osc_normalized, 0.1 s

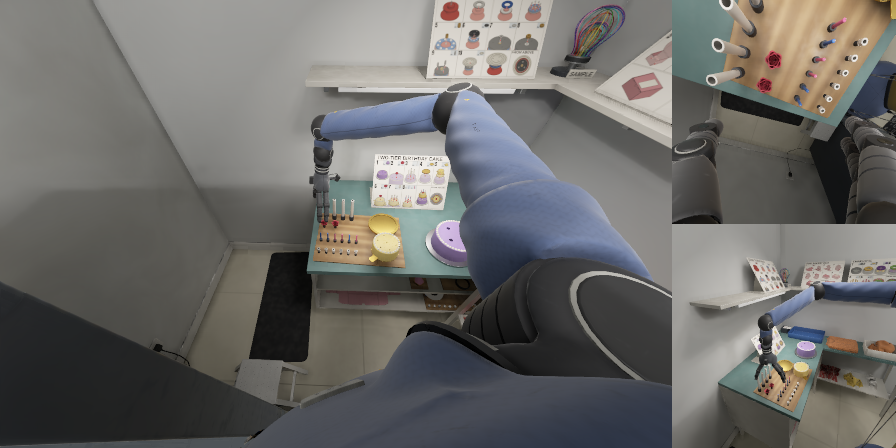R 850 -344 205, -3 15 -99, -97 24 7, 152, tips 0 -92 177, 15 90 178, -15 90 178. Base. Camera 129 -46 911, 60 -32 -73, -48 -88 0

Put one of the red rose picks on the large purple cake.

[0.033, -0.032, 0.014, -0.032, -0.010, 0.031, -1.00, 0.000, 0.000, 0.000, 0.000, 0.000, 0.000, 0.000, 0.000, 0.000, 0.000, 0.000, 0.000]
